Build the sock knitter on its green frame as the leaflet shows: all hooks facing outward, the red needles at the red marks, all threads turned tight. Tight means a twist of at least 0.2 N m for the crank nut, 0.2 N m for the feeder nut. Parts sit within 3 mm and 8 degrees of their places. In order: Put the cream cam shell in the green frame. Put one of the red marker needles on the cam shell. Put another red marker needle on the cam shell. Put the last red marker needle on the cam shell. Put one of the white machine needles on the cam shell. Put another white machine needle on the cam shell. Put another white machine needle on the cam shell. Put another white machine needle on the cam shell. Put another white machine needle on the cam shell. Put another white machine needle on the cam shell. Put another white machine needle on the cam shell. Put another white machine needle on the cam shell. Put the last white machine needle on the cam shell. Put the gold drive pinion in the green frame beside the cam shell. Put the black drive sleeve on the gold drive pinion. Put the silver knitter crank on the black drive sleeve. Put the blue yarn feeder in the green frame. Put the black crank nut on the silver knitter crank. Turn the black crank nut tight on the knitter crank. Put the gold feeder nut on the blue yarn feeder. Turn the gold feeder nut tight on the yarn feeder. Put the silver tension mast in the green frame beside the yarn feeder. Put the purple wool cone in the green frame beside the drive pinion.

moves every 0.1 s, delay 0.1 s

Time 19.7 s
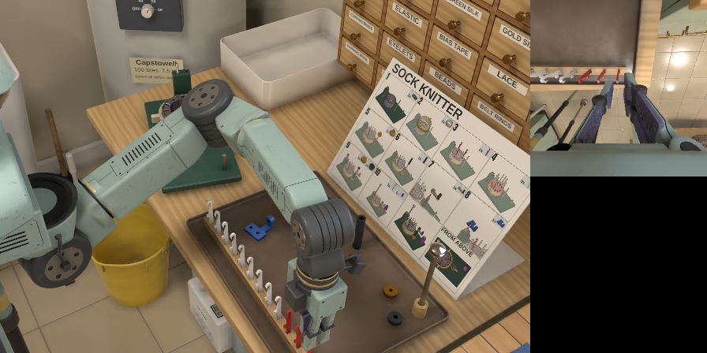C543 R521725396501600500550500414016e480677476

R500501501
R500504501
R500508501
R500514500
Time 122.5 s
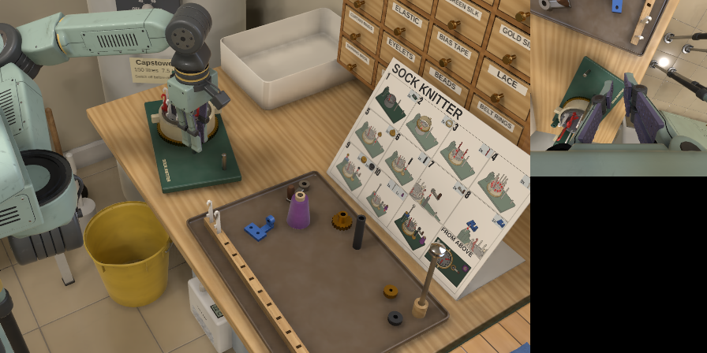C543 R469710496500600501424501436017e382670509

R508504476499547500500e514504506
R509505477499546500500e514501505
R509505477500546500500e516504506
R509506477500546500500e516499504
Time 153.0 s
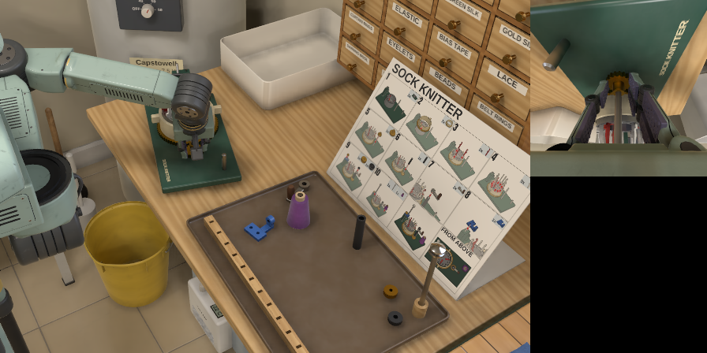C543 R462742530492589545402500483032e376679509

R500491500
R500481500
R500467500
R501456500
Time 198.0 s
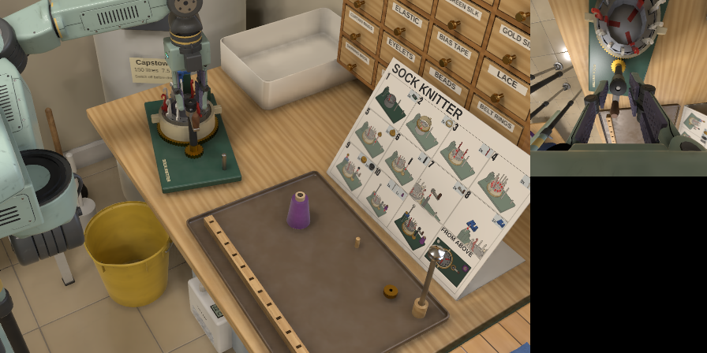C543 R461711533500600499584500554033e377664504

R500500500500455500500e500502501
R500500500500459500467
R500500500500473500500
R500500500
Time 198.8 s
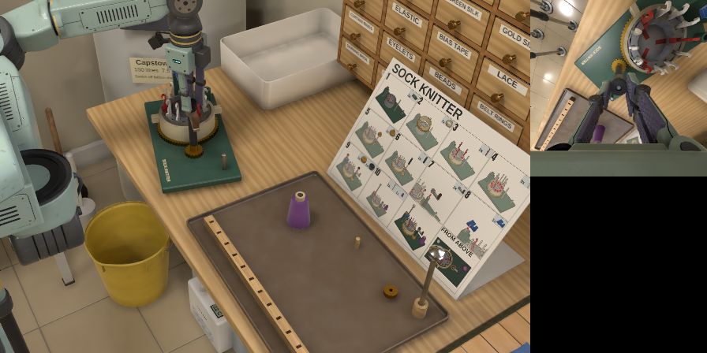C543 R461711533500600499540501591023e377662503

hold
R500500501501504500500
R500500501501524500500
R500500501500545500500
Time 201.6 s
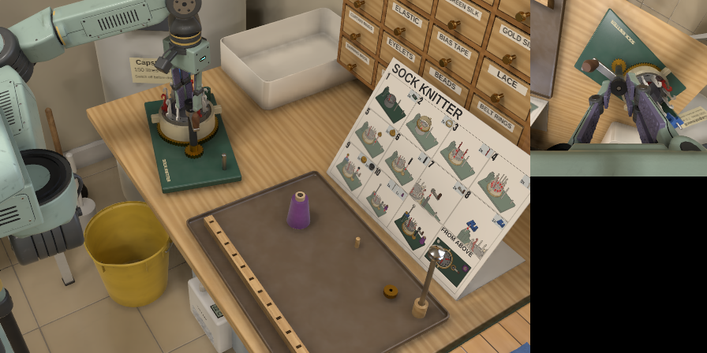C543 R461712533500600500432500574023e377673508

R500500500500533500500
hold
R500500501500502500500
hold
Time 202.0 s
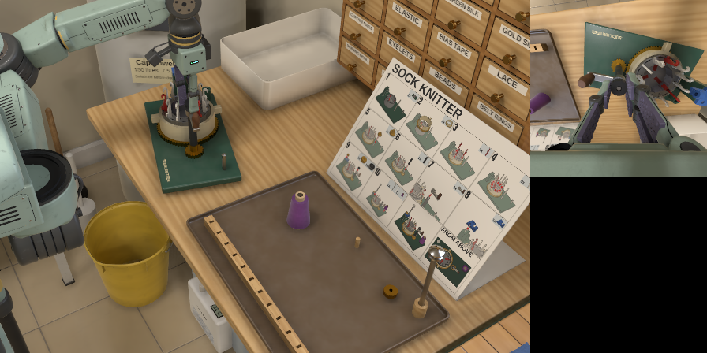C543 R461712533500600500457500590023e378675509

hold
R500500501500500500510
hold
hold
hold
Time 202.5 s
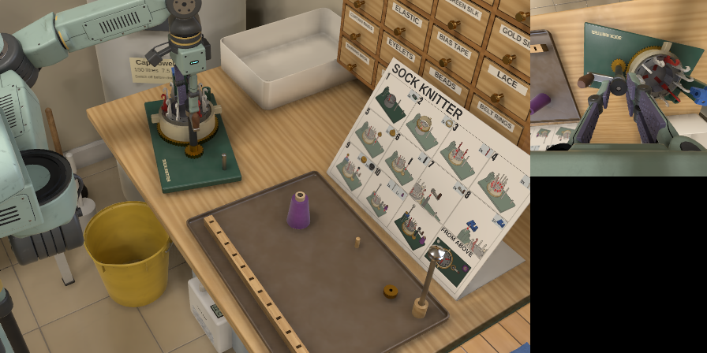C543 R461712533500600500457500590032e378676509

R500500499500496500500
R500500499500477500500
R500500500500456500500
R500500500500446500500e498482493
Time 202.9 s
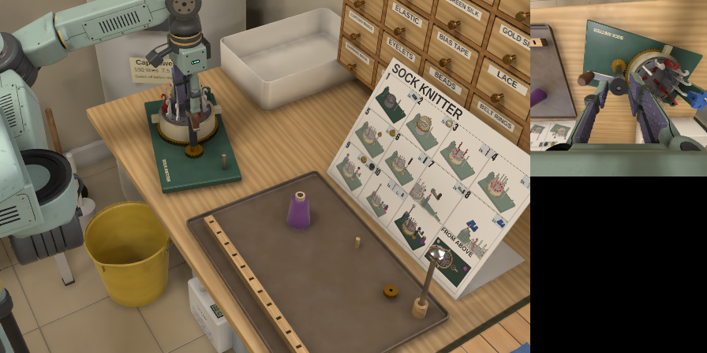C543 R461712533500600500437500578033e378673508

R500500500500444500500
R500499500500443500500
R500500500500443500500
R500500501500443500500
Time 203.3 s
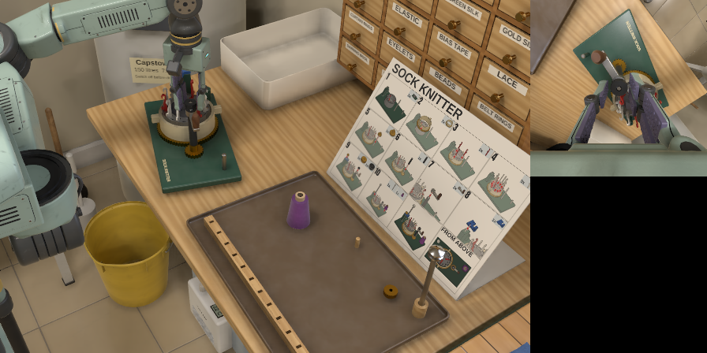C543 R461712533500600500400500506033e377665505

R500500500500444500500e498494497
R499500500500443500500e499500500
R500500500500445500500e499503501
R500500500501444500500e500500500
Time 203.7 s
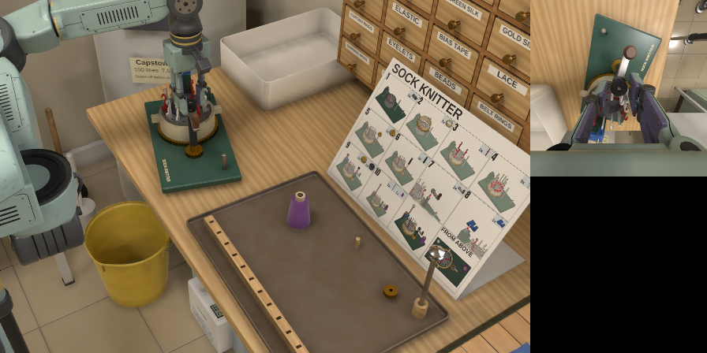C543 R461712533500600500428500430033e377664504

R500500500501444500500e500502501
R500500500500444500500e500500500
R500500500500443500500e500503501
R500500500500444500500
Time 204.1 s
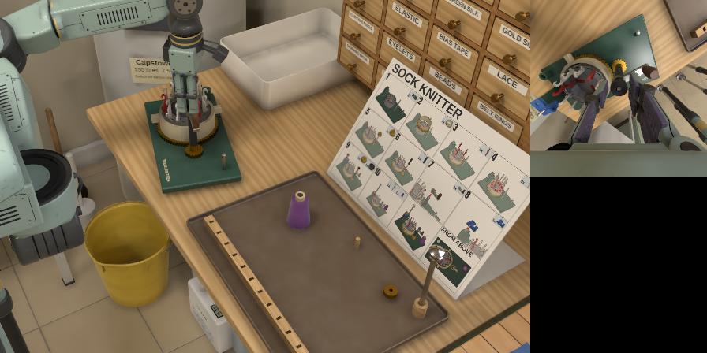C543 R461712533500600500503500400033e377664504

R500500500500443500500e501501501
R500500500500444500500e500499500
R500500500500445500500e500504502
R499500500501444500500
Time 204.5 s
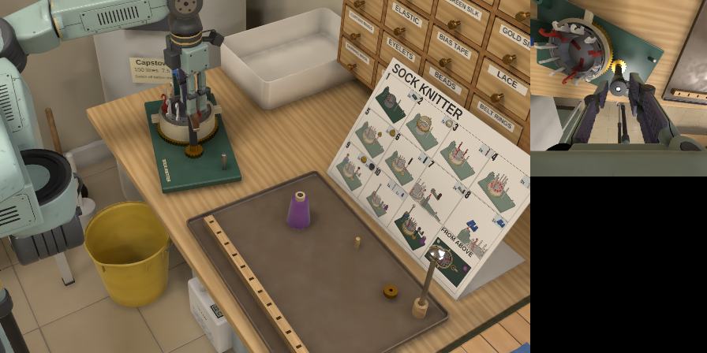C543 R461712533500600500576500435033e377664504

R500500500500443500500e500500500
R500500500500443500500e501500500
R501500500500445500500e502503502
R500500500500445500500e500500500
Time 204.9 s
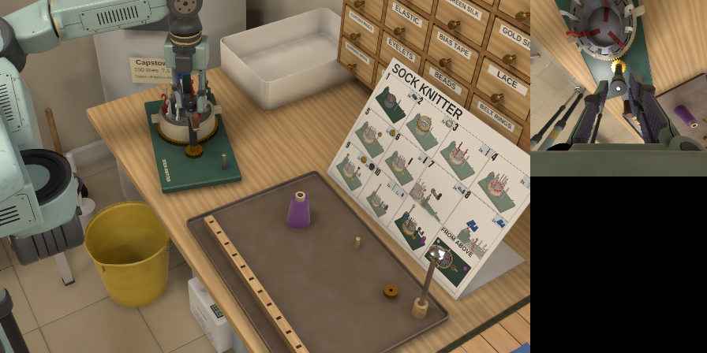C543 R461712533500600500599500512033e377664504

R500500500500443500500e500502501
R499500500500444500500e500500500
R500500500500448500467
R500500500500466500500
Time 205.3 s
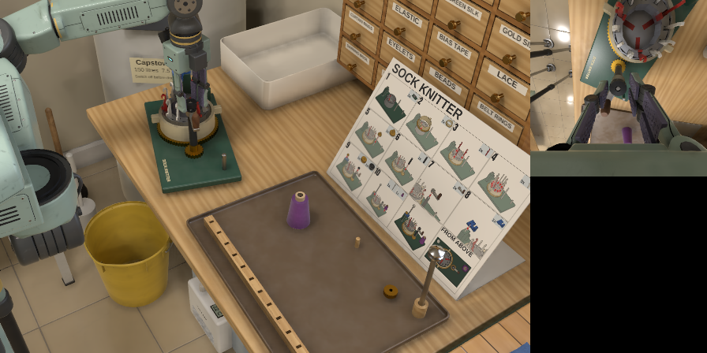C543 R461712533500600500559500581033e377663504

R500500500500487500500
hold
hold
hold
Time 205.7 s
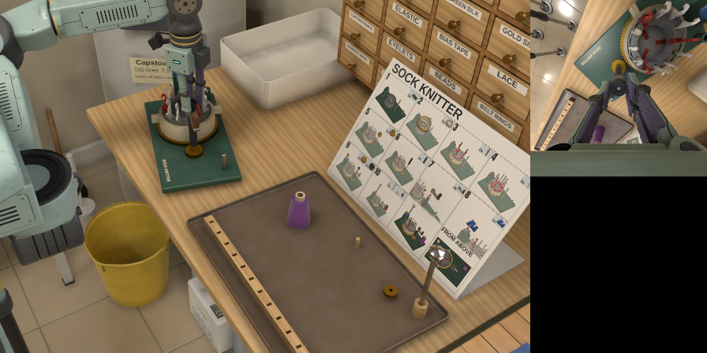C543 R461712533500600499540501591023e377661503

R501500501500504500500
R501500501500523500500e502511506
R501500501500545500500
R501500501500555500500
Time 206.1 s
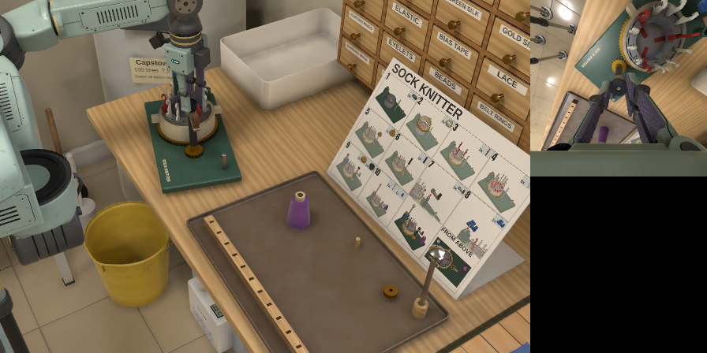C543 R461712533499600499560501580023e377665505

R501500501500557499500
R501500501500558499500
R501500501500557500500e501509504
R501500501500558500500e502503502
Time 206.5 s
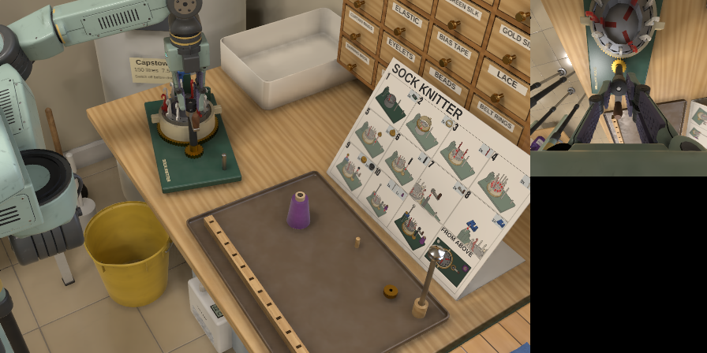C543 R461712533499600500599501510023e377671507

R501500501500557499500e500503501
R501500501500558500500e500498499
R501500501500557500500
R501500500500558500500e499501500
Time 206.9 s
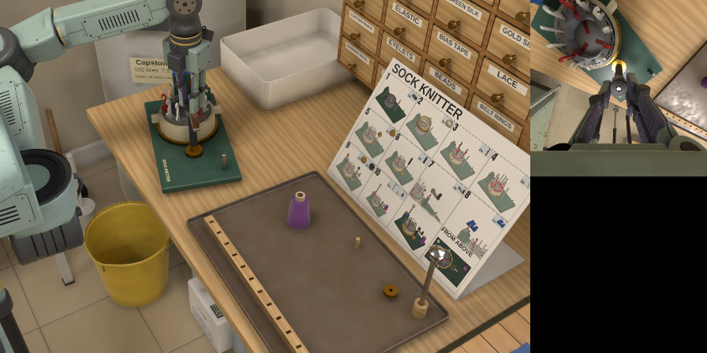C543 R461712533499600500575501434023e377672508

R501500500500558500500e500499500
R501500500500557500500e499501500
R501500500499557500500e500498499
R501500500499558500500
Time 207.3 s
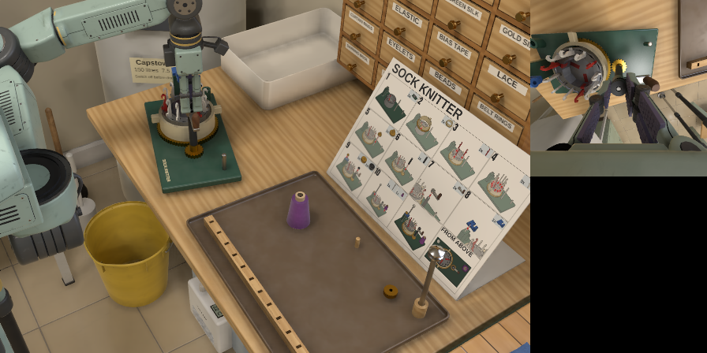C543 R461712533499600500500500400023e377671507

R501500500500556500500e499498499
R500500500500556500500e498499499
R500500500500556500500e500503501
R500500500499556500500e500500500
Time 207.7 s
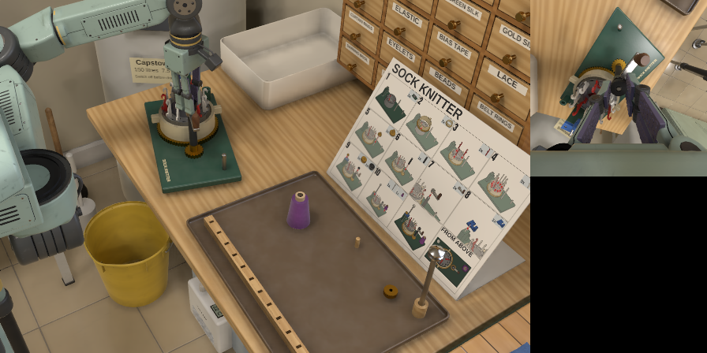C543 R461712533500600500426500432023e377672508

R501500500499557500500
R500500500500556500500e500497499
R500500501500557500500e500497499
R500500501500555500500e500497499
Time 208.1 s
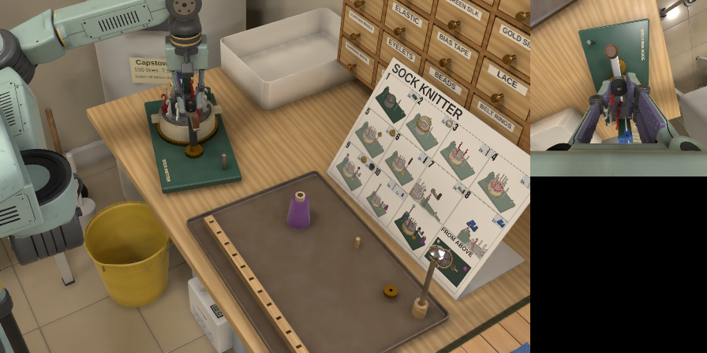C543 R461712533500600500400500510023e377671507

R500500501500557500500e501499500
R501500501500557500500
R501500501500552500500
R501500501500533500500
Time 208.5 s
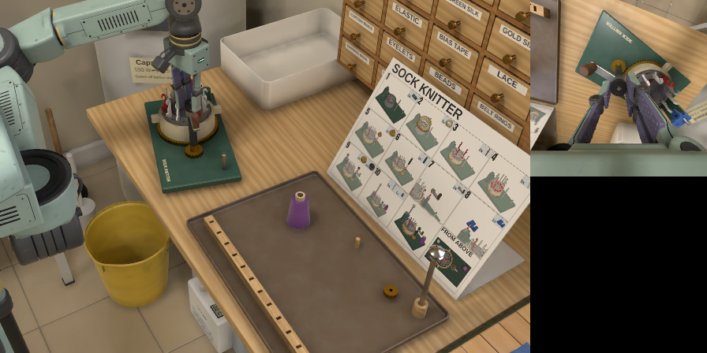C543 R461712533500600500440500580023e377674508

hold
R500500501500502500500
hold
hold
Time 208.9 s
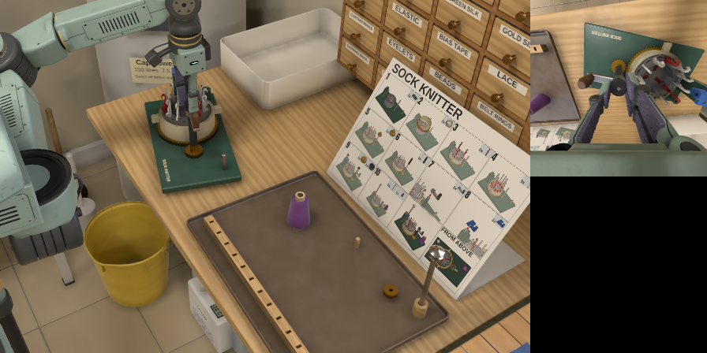C543 R461712533500600500457500590023e378675509

R501500501500499500510
hold
hold
hold
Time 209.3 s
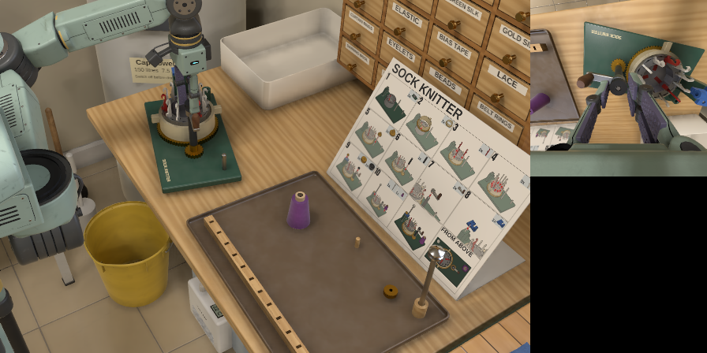C543 R462712533500600500456500590033e378675509

R499499500500496500500
R499500500500477500500
R500500500500456500500e497485494
R500500500500447500500
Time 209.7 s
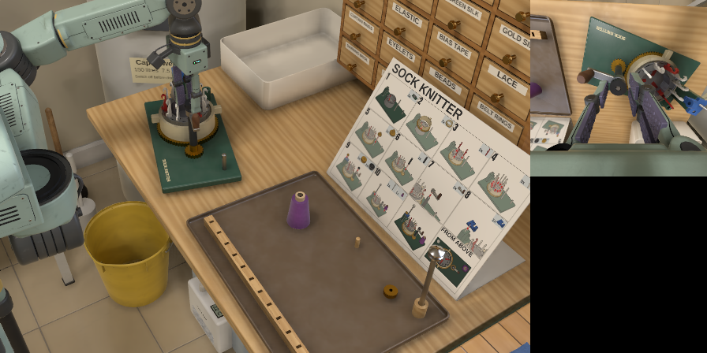C543 R461712533500600500429500571033e377672508

R500499500500445500500
R500500500500444500500
R500500500500443500500
R500500500500444500500e499489495
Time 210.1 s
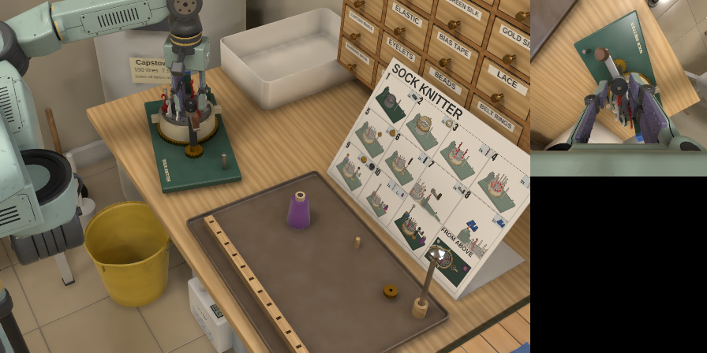C543 R461712533500600500400500497033e377665505

R500500500500443500500e499494497
R500500500500444500500e499501500
R500500500500444500500e499501500
R500500500501444500500e500502501
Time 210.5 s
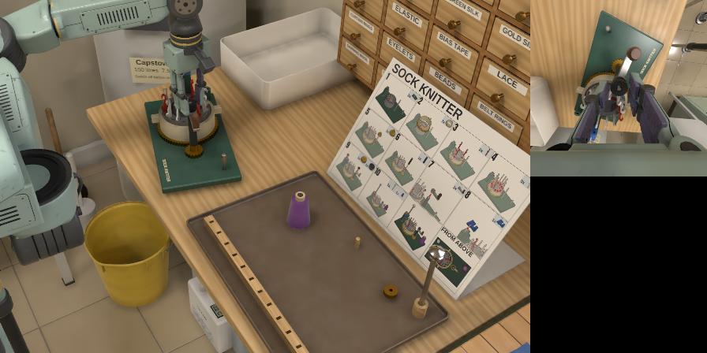C543 R461712533500600500436500423033e377664504

R500500500501444500500e500500500
R500500500500443500500e500497499
R500500500500443500500e500500500
R500500500500444500500e500500500
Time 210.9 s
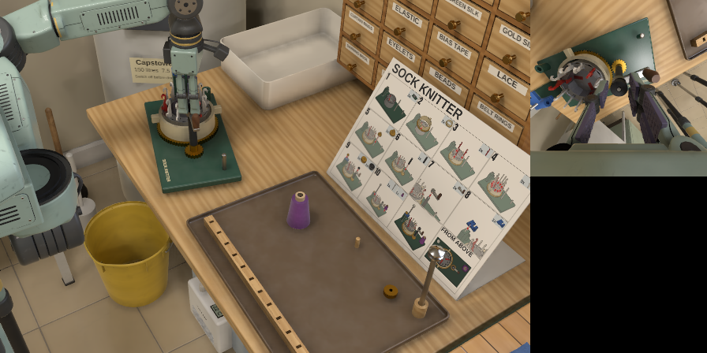C543 R461712533499600500514500401033e377663504

R500500500500445500500e500502501
R500500500500444500500e500500500
R500500500500444500500e500503501
R500500500500443500500
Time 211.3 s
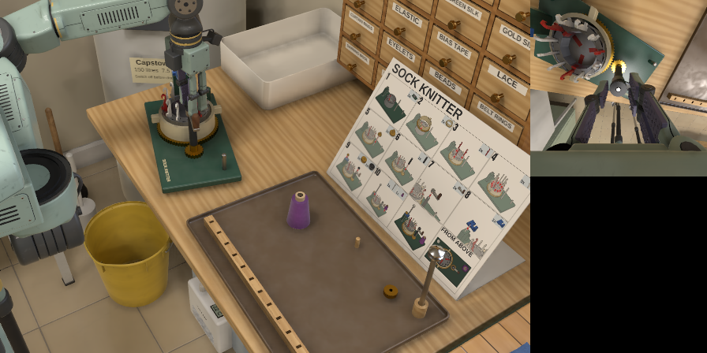C543 R461712533500600500582500443033e377664504

R500500500500443500500e500500500
R500500500500444500500e500500500
R500500500500444500500e500504502
R500500500500443501500e500499500
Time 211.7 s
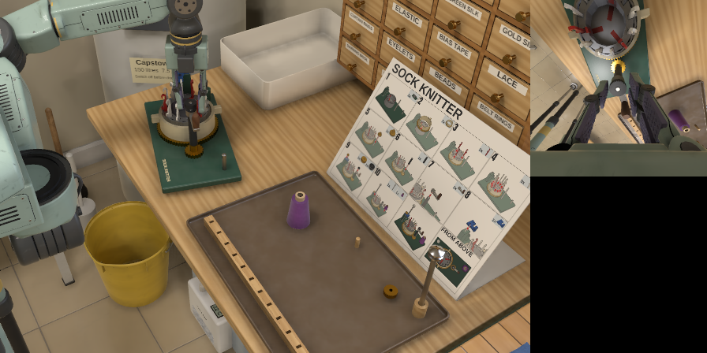C543 R461712533500600500597500523033e377664504

R500500500500444500500e499503501
R500500500501444500500e500499499
R500500500500448500467e500498499
R500500500500467500500
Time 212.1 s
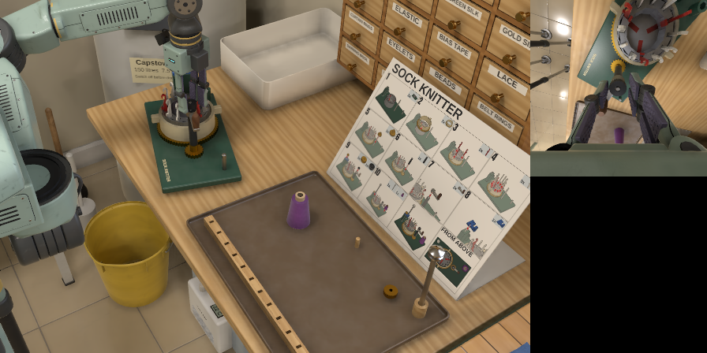C543 R461712533500600500550500587033e377663504

R500500500
hold
R500500501500500500500
hold
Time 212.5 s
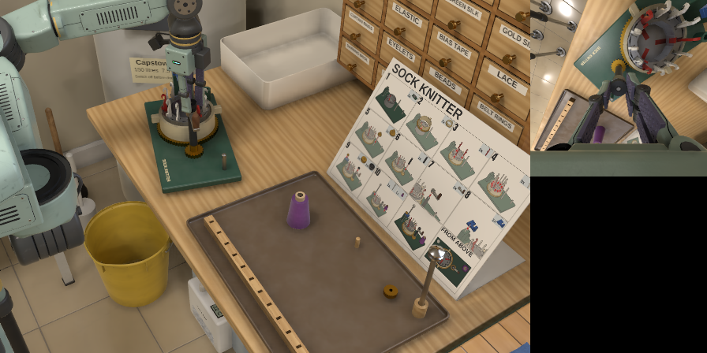C543 R461712533500600500541500591023e377663504

hold
hold
R500500500500504500500
R500500500500523500500
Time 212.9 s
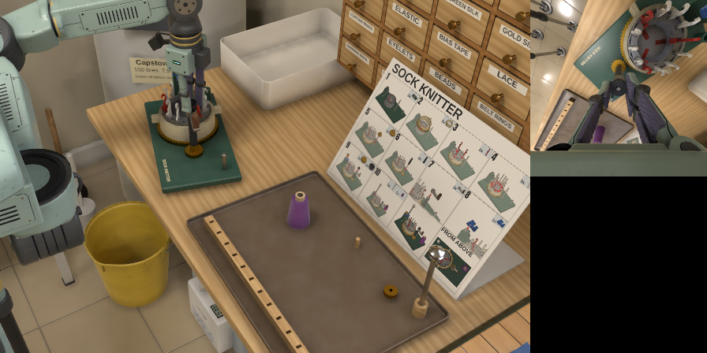C543 R461712533500600500542500591023e377663504

R500500501500544500500e502517508
R500500501500554500500
R500500501500556500500
R500500501500556500500
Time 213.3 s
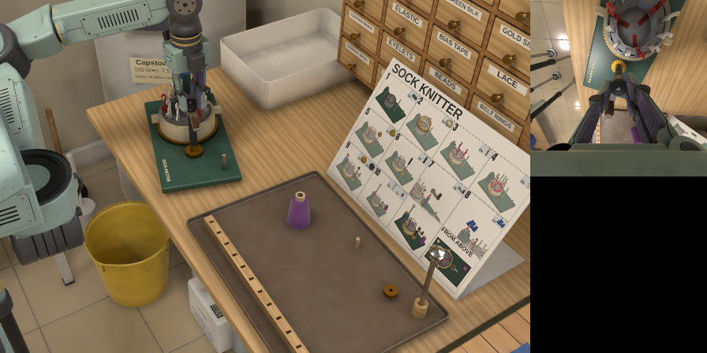C543 R461712533500600500592500539023e377670507

R500500501500556500500e500503501
R501500501500557500500
R501500501500556500500e501496499
R501500501500556500500
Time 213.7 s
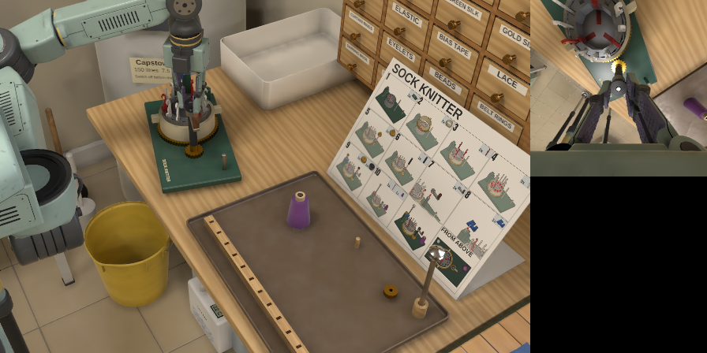C543 R461712533500600500595500469023e377672508

R501500501500557500500e501502501
R501500501500556500500e500497499
R501500501500557500500
R501500501500557500500e500497499
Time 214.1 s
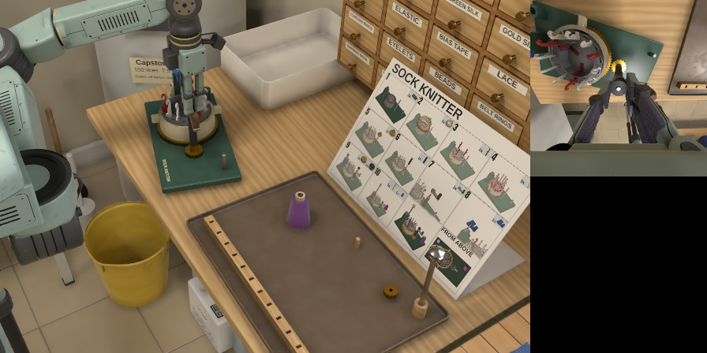C543 R461712533500600500530500405023e377672508

R501500501500556500500
R501500501500557500500e500497499
R501500501500556500500e500496499
R501500501500556500500
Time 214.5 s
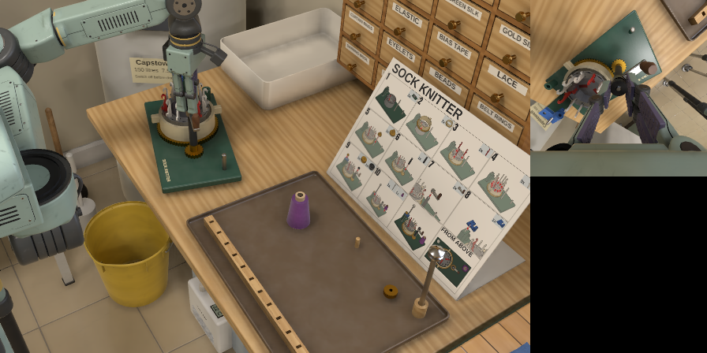C543 R461712533500600500451500413023e377671507

R501500501500557500500e501500500
R501500500500556500500e500498499
R501500500500555500500e501496499
R501500500500557500500e501498500
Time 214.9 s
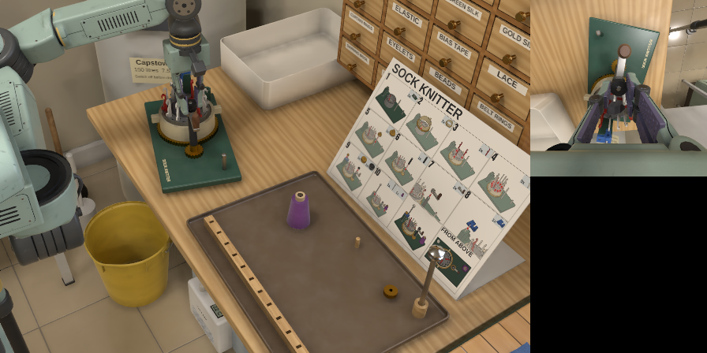C543 R461712533500600500402500478023e377672507

R501500500500557500500e501501501
R501500500500557500500e501498500
R501500500500556500500
R501500500500556500500
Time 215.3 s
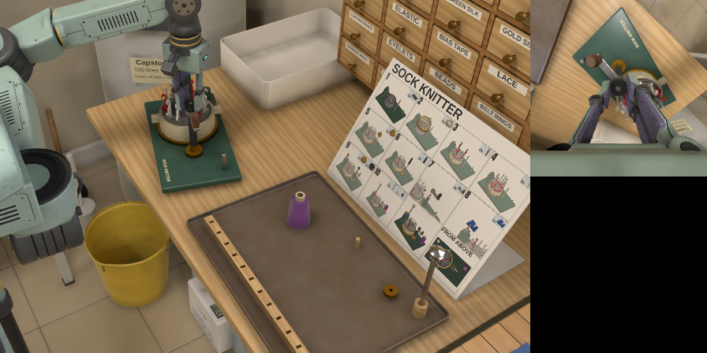C543 R461712533500600500418500557023e377672508

R501500500500553500500
R500499500500534500500
R500499500500513500500
hold
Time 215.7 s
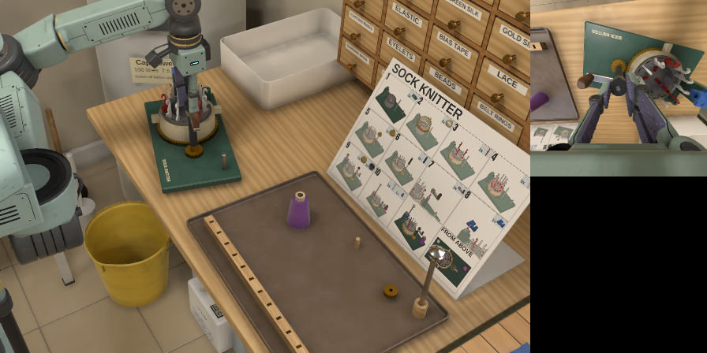C543 R461712533500600500457500590023e378677509

hold
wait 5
R501498500500500500510
hold
hold
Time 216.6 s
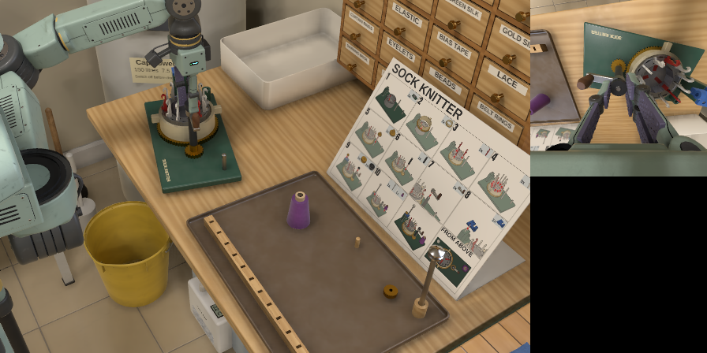C543 R461712533500600500457500590027e378677509

R500499500
hold
hold
R500500500500487500500e499492497
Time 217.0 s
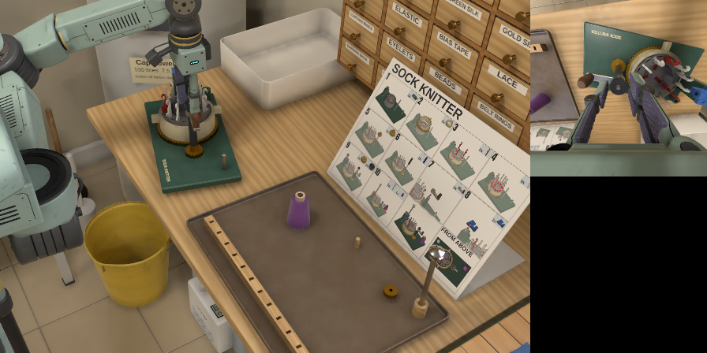C543 R461712533500600500457500590033e378676509

R500500500500465500500
R499500500500450500500
R500500500500445500500
R500500500500444500500
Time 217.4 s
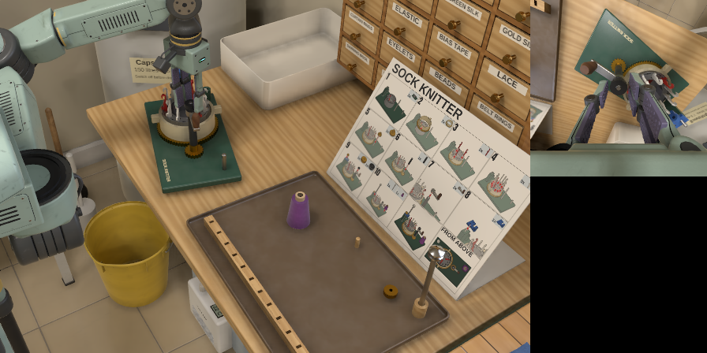C543 R461712533500600500411500546033e377670507

R500500500500444500500
R500499500500443500500e499480491
R500499500500444500500e498490495
R500500500500444500500e499497498
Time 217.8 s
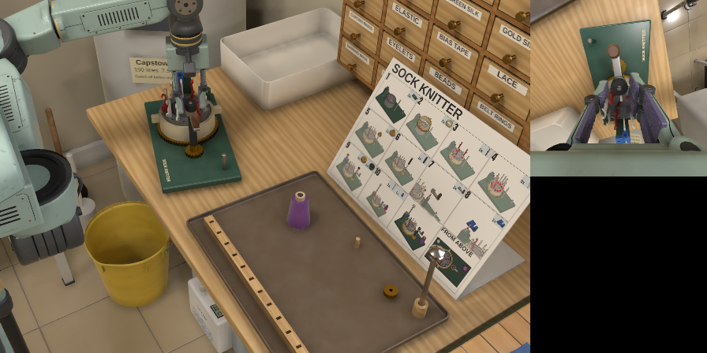C543 R461712533500600500406500465033e377664504

R500501500500445500500e499499499
R500500500500445500500e498499499
R500499500500444500500e499500500
R500500500500444500500e500502501
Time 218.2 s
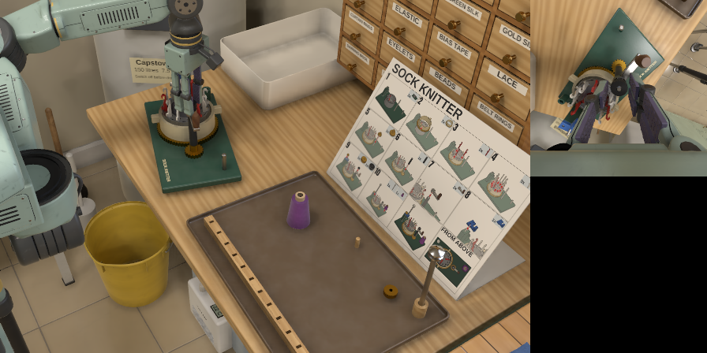C543 R461712533500600500463500407033e377663504

R500500500501444500500e500502501
R500500500501443500500e500502501
R500500500500444500500
R500500500500444500500e500500500
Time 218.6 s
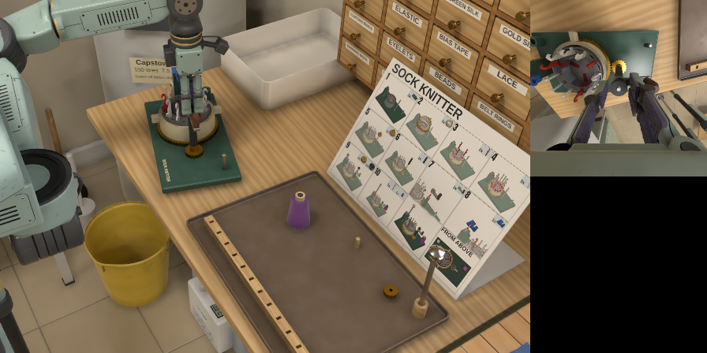C543 R461712533500600500543500410033e377663504

R500500500500444500500e500500500
R500500500500445500500e500504502
R499500500500445500500
R500500500500444500500e500500500
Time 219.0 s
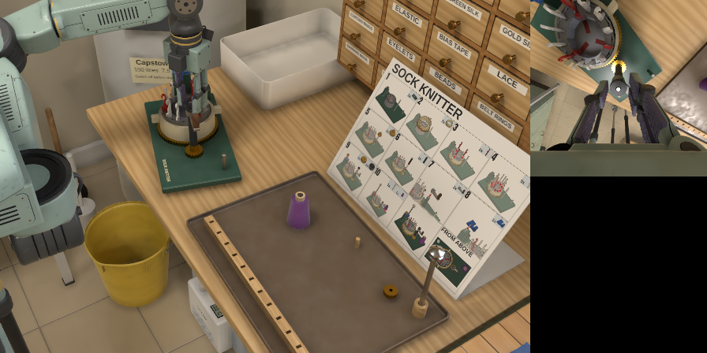C543 R461712533500600500596500471033e377663504

R500500500500444500500e500500500
R501500500500444500500e500505502
R500500500500444500500e500500500
R500500500500445500500e500502501
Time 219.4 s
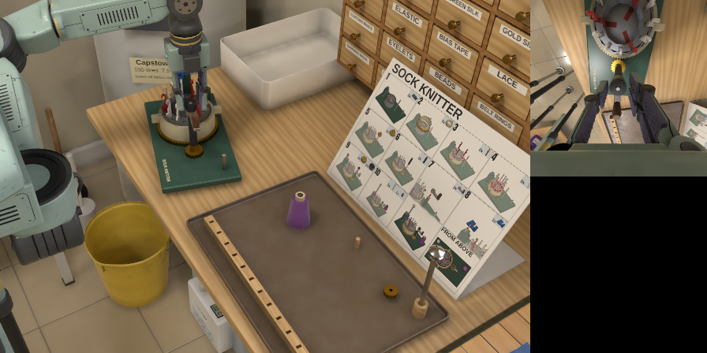C543 R462712533500600499585500552033e377664504

R499500500500445501500e500498499
R500501500500457500467
R500500500500479500500
R500499500500494500500
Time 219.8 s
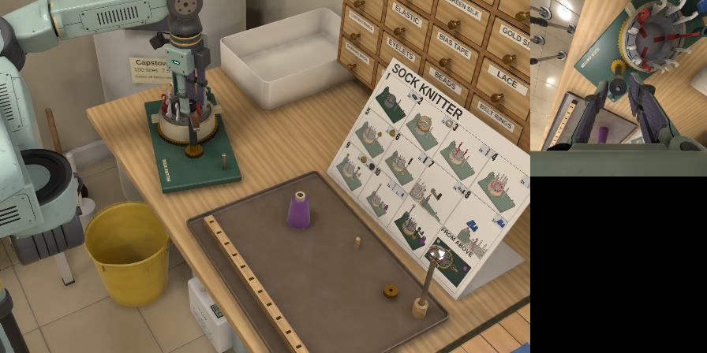C543 R461712533500600500541500591029e377662503

hold
hold
hold
hold
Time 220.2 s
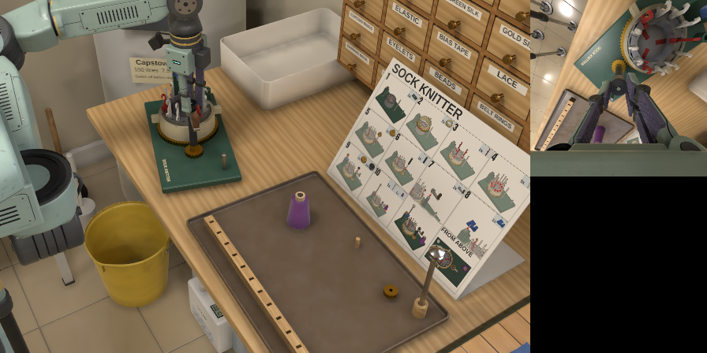C543 R461712533500600499541501591023e377662503

hold
R501500501500512500500
R501500501500535500500
R500500501500551500500e501520509
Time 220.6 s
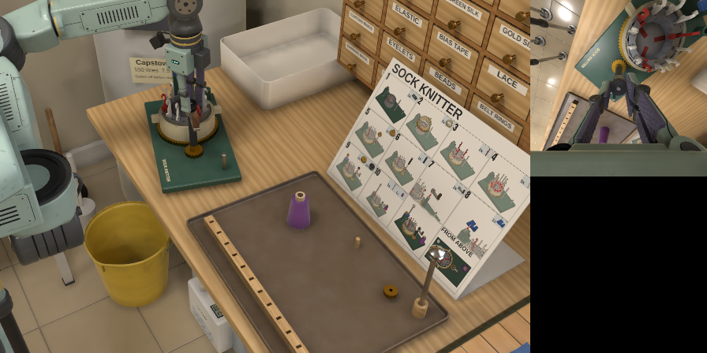C543 R461712533500600499553501585023e377663504

R500500501500556500500
R501500501500558500500
R501500501500557500500e500511504
R501500501500557500500e500502501
